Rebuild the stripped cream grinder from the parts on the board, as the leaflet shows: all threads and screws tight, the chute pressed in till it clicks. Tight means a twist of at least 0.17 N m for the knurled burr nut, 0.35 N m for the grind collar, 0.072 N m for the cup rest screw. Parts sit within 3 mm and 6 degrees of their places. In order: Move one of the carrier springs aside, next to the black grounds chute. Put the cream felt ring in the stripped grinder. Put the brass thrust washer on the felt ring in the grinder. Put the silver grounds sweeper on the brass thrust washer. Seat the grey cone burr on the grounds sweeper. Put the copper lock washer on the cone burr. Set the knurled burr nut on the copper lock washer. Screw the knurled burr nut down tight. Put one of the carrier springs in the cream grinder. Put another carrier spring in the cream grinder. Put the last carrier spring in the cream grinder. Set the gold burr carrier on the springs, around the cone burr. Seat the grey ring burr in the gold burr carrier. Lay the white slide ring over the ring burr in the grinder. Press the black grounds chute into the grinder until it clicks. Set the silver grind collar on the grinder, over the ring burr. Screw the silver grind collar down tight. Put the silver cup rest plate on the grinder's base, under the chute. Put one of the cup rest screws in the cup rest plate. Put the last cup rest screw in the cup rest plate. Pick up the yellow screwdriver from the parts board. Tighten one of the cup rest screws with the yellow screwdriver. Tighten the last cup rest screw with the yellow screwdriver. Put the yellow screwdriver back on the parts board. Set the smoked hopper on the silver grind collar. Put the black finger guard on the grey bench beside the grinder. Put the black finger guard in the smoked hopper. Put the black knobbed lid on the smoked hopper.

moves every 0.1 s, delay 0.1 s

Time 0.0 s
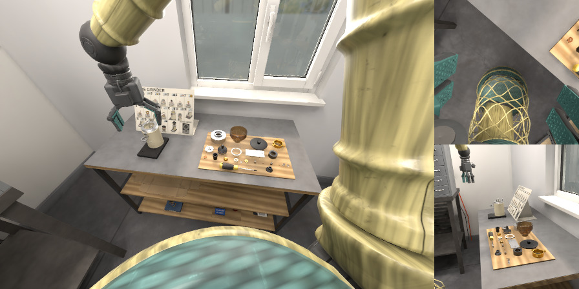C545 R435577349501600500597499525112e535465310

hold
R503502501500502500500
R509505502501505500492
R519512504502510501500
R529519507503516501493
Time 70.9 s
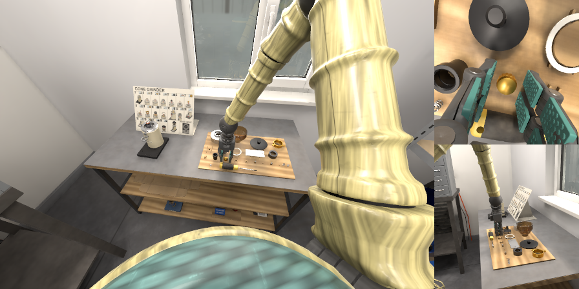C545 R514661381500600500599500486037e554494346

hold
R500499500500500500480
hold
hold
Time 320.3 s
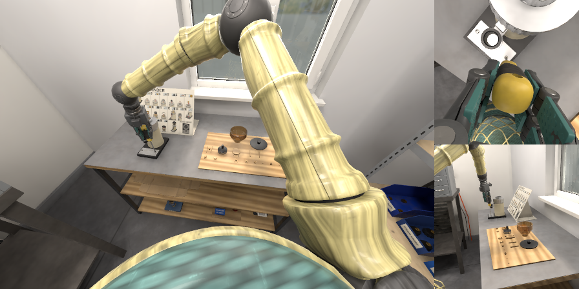C545 R411622388498599512598500519030e516511352

R497503499499529501500
R497503500499517500500
R499503499
hold
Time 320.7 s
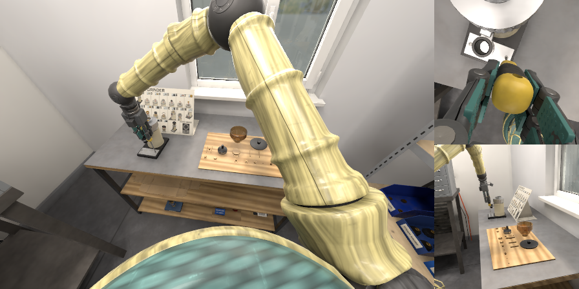C545 R410622388501599512599501487030e510508347

hold
R500500500
R499498499
R500495499
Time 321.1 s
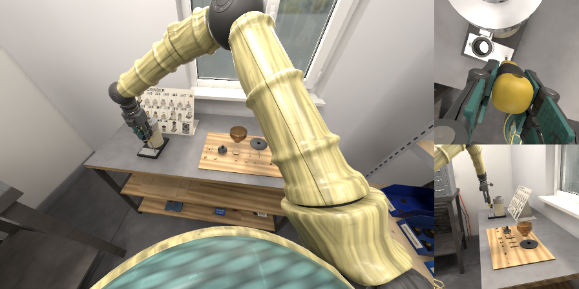C545 R410622388500599511599501487030e510507347

R500492498500497500500
R499491497499479499500e512506509
R499493496499460497500e517514516
R498498497500451496500e516519518
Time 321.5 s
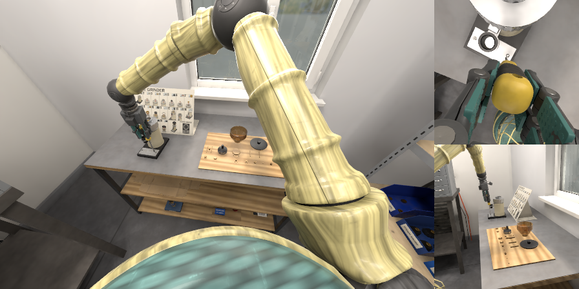C545 R409619387499599510598499518030e514510350

R495499496500450497500
R490497492500449497500e508519514
R486495491500449497500e502520512
R484496494500449497500e499523512
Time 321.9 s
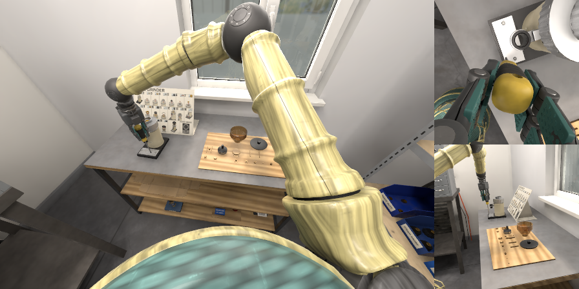C545 R405618384496600508559496581030e518518356

R483497499499449498500e497526512
R482499505499451498500e493528511
R481500509499453499500e489529509
R482501511500454499500e487527507
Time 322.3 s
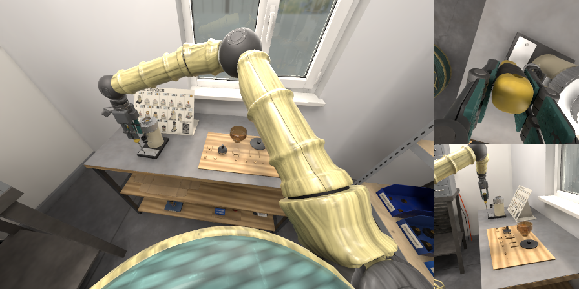C545 R398617385495600503497497600030e516527360

R484501512500454499500e486527506
R486500512499454499500e485525504
R488501513499454498500e485528503
R490501513500454498500e485527502
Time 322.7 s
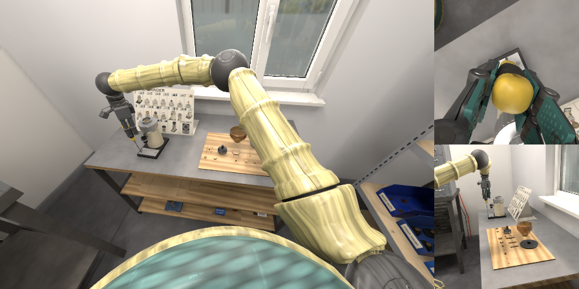C545 R392618390497600498433500575030e510539362

R491501511500454499500e484523501
R491500508500453499500e482516498
R491500507500452498500e482513495
R492501505500456498500e482511495
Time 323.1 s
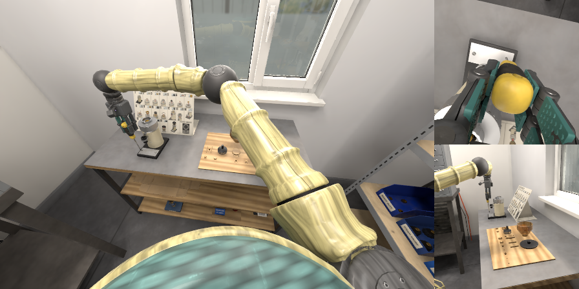C545 R388618395501600496401502514030e503549363

R496501504500474499500e490505497
R499500501
hold
hold
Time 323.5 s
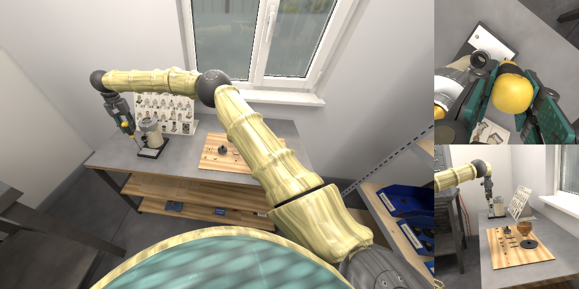C545 R386618396504600496402503481030e498552361

R497501501499485499500
R495502503499469499500
R494503503499464499500e489508496
R495502502500466499500e490508497
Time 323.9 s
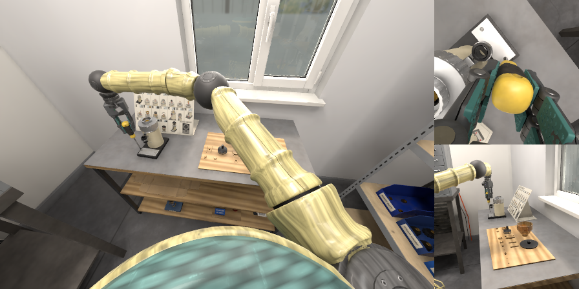C545 R385619397506600496415503448030e495554360

R498502501500479499500
R500502500
R501502500
R501503499
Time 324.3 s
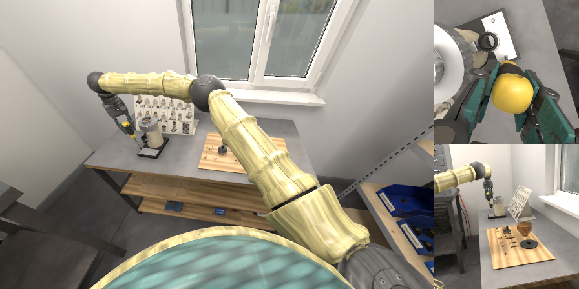C545 R384620397508600498426504433030e493555359

R501505499
R501505499
R501504499
hold
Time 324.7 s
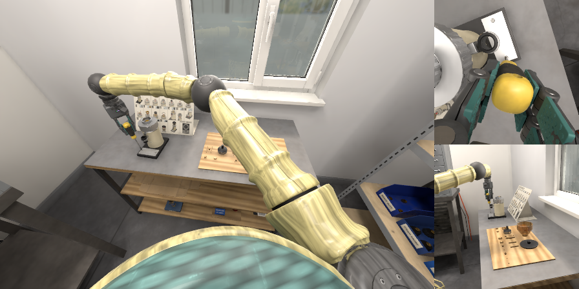C545 R384621397507600498426504433030e494555360

hold
R502503502500522500500
R504503503500544501500
R505502503500552502500
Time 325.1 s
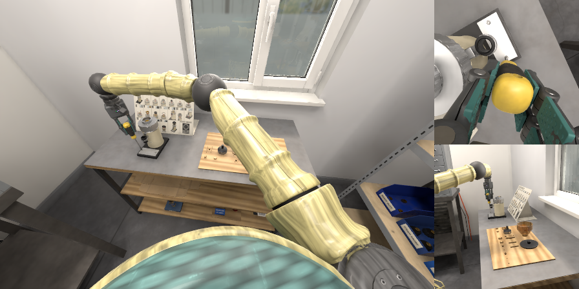C545 R385621398506600497413504451030e495554360

R505502501501551502500
R505502500501551501500e512491504
R505502498501550501500e513491504
R505502498501549501500e512488502
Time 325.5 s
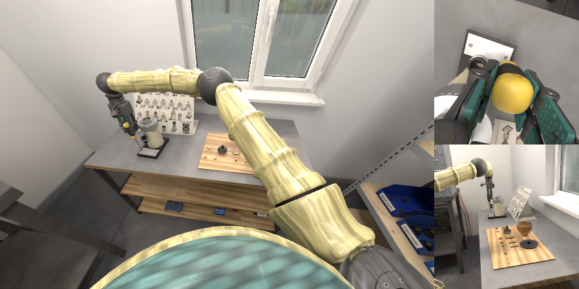C545 R388621398499600496406501533030e501549362

R504502497501549501500e511486500
R504502496501550501500e508486500
R503502496501549501500
R502502496500548501500
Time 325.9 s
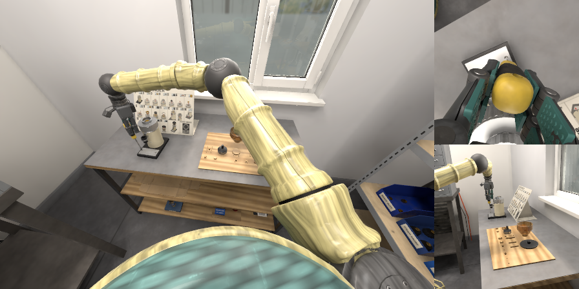C545 R389621397495600500445498583030e505544362

R501502495500548501500e499482494
R500502494501549501500e497481492
R499502494501549501500e493481490
R498502495500549501500e489484489
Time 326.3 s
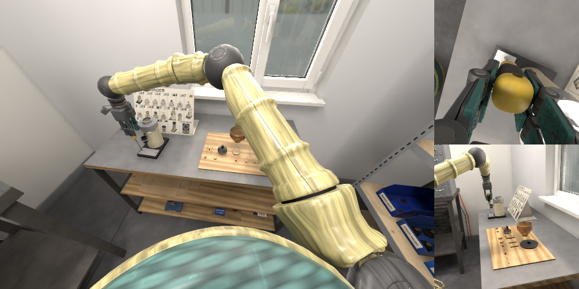C545 R390621395494600505515495599030e506536360

R497502495500550501500e486483487
R496502495500551501500e483484485
R496502496500552501500e481486484
R495502496500553502500e479487483
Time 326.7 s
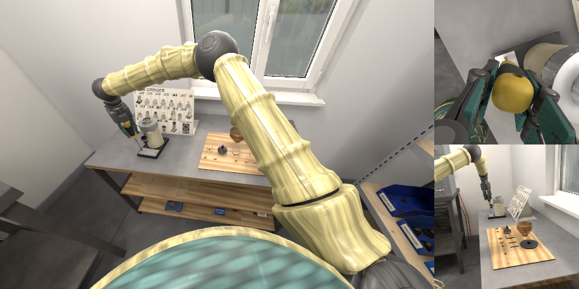C545 R388621393498599510579495561030e500528354

R494502497500554502500e477489482
R493502499501555502500e475493482
R493502500501557502500e475496483
R494502502501558502500e476498483
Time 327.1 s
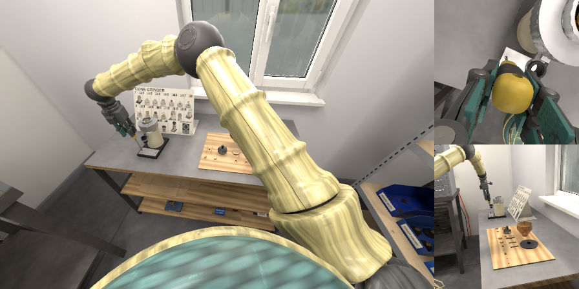C545 R386622392504599511599497483030e491523347

R495502503501558503500e478500485
R496502504502558503500e480502487
R496502505502558502500e481503487
R497502505502549501500e484503488
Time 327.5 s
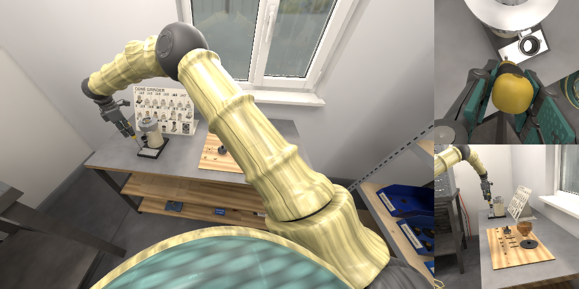C545 R384622394509599506550501414030e482523340

R498502502501527501500
hold
R500502500
hold
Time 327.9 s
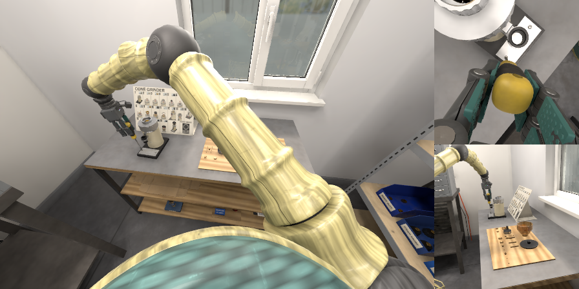C545 R384621395510599504518502402030e477523338

R499500500
R500497499
R500494498500490500500
R501494496500468499500
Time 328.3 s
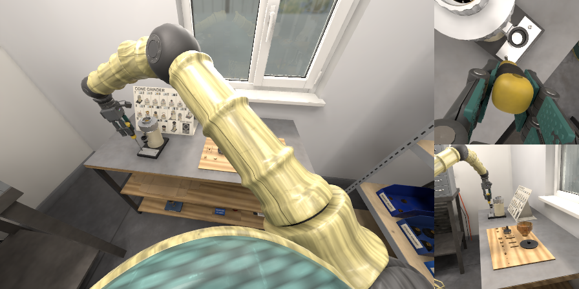C545 R384621395510599504519502402030e478523337

R503497495499449498500e516496510
R504499495499442497500e521499515
R505500496498442498500e522500516
R505500497498443498500e523501516
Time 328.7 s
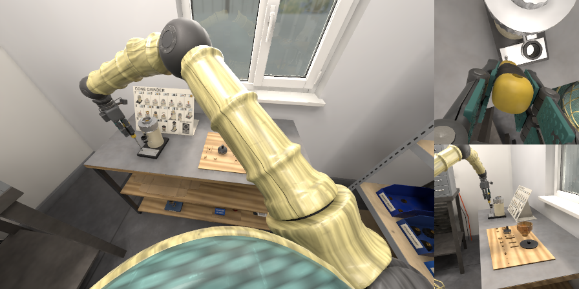C545 R385620393508599510581500441030e483521341

R506499498499444498500e526507521
R506500500499445498500e527512523
R506500502498446498500e524514521
R505499502499447498500e521513518
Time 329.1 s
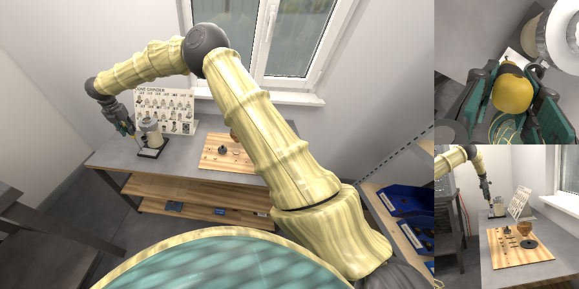C545 R388620392500599511595496531030e497525351

R505500502499449498500e519514516
R504500503499450498500e516516515
R503500505499450498500e514518514
R502500505499451498500e511519512
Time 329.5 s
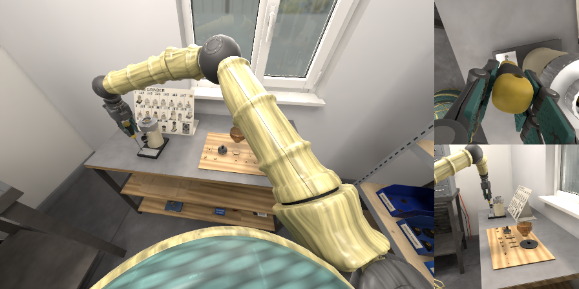C545 R389620393496600508555496583030e503530356

R501500505499451498500e508519510
R500500505499450498500e504519508
R499499505499450498500e501518506
R498500504499451498500e499520505
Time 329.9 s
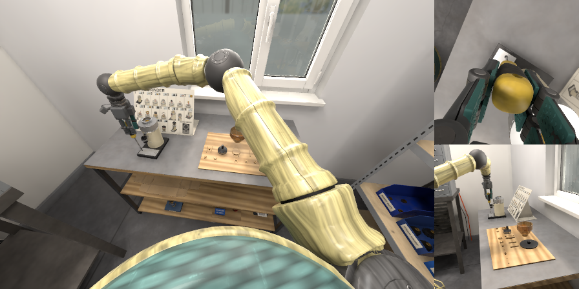C545 R390620396495600502483497599030e506538361

R498500504499451499500e496518504
R497500504499451499500e492516502
R496500503500451498500e490515500
R495500502500451498500e488513498
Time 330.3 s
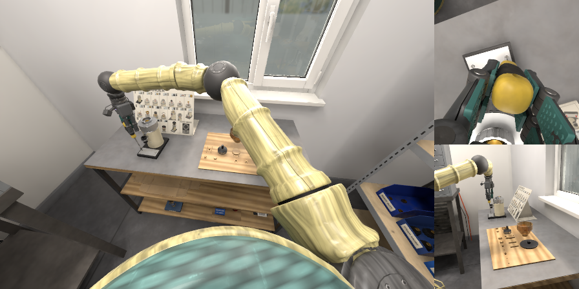C545 R389620398498600497421500562030e504546362

R494500501499450498500e487512496
R494500500499450498500e486510495
R494500499499449498500e487510495
R496500499499459499500
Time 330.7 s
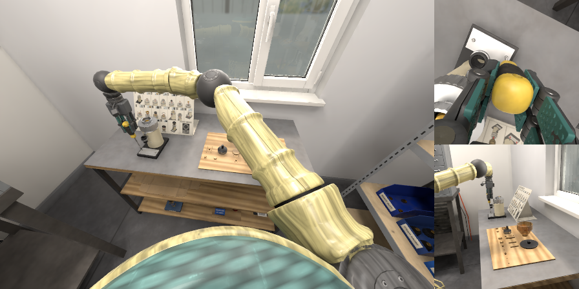C545 R386620398503600495400503491030e498551361

R498500499500479500500
hold
hold
R500499500500500500500
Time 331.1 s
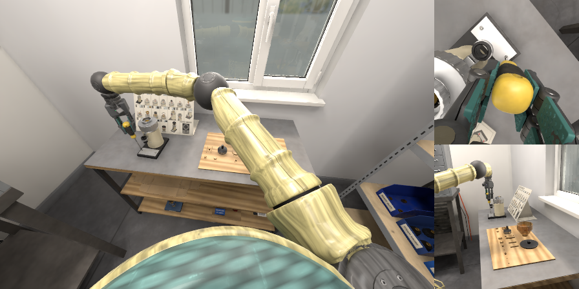C545 R385620398505600496407503463030e496553360

hold
hold
R500503500
R500507500500503500500
R502506500500521501500
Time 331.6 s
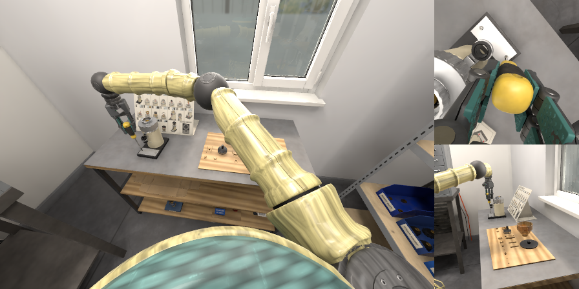C545 R385621398505600496407503465030e496554361

R505502500501541502500
R506502500501550502500
R505502499501550502500
R504502498501549501500e511487501
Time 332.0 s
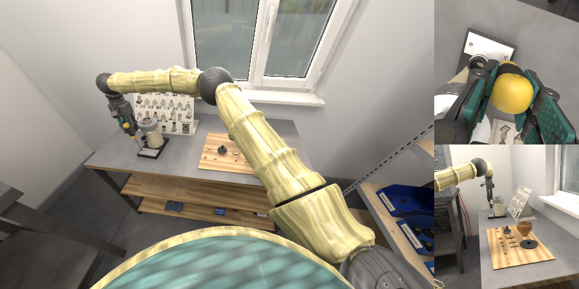C545 R387621398500600496402501522030e500550362

R504502497501549501500e509488501
R504502497500550502500e509486500
R503502496500550502500e506483498
R502502495501549501500e502481495
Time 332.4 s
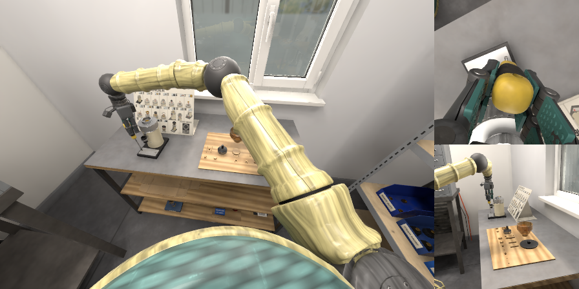C545 R389621397495600499443498582030e505543362

R501502495501549501500e499481493
R500502495500549501500e496483492
R499502495500549501500e492482490
R498502495500549501500e489482488
